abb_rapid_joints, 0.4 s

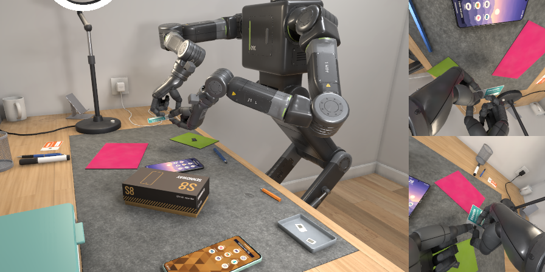R joints 86 6 -98 93 -127 90 -75, 465 48 101, -11 1 -99, 96 -26 -11, 6, tips 17 32 106, 18 62 108, 6 44 74, -10 40 66, -22 40 59. L joints 26 40 -36 115 62 -63 168, 456 75 103, 51 -85 -14, 17 -6 98, 0, tips 18 -41 124, 17 -51 125, 6 -45 63, -10 -43 56, -22 -41 51. Torso joints 279. Camera 765 1015 377, -39 -86 -32, -91 41 1
T_ROB_R: MoveAbsJ [86.0,6.3,-98.4,93.1,-127.3,90.0,-75.2], vmax, fine, tool0;
T_ROB_R: g_MoveTo 5.6;
T_ROB_R: Set_thumb [17.2,32.1,106.0];
T_ROB_R: Set_index [18.1,61.8,107.8];
T_ROB_R: Set_middle [6.4,43.6,74.3];
T_ROB_R: Set_ring [-10.0,40.2,65.8];
T_ROB_R: Set_little [-21.7,39.5,59.2];
T_ROB_L: MoveAbsJ [26.3,39.8,-36.3,115.1,62.4,-63.1,168.3], vmax, fine, tool0;
T_ROB_L: g_MoveTo 0.0;
T_ROB_L: Set_thumb [17.9,-41.4,124.4];
T_ROB_L: Set_index [17.5,-51.4,125.1];
T_ROB_L: Set_middle [6.2,-44.9,63.1];
T_ROB_L: Set_ring [-10.2,-43.3,56.2];
T_ROB_L: Set_little [-22.1,-41.5,51.1];
Set_torso [279.2];

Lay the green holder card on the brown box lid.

T_ROB_R: MoveAbsJ [85.8,6.1,-98.6,93.0,-127.5,89.9,-75.0], vmax, fine, tool0;
T_ROB_R: g_MoveTo 5.7;
T_ROB_R: Set_thumb [17.3,32.1,106.0];
T_ROB_R: Set_index [18.1,61.9,107.8];
T_ROB_R: Set_middle [5.8,43.6,74.8];
T_ROB_R: Set_ring [-10.0,40.2,65.6];
T_ROB_R: Set_little [-21.9,39.5,58.8];
T_ROB_L: g_MoveTo 0.6;
T_ROB_L: Set_thumb [17.9,-58.4,117.3];
T_ROB_L: Set_index [20.1,-32.3,116.1];
T_ROB_L: Set_middle [6.2,-45.0,63.8];
T_ROB_L: Set_ring [-10.6,-42.8,56.5];
T_ROB_L: Set_little [-21.8,-41.5,51.1];
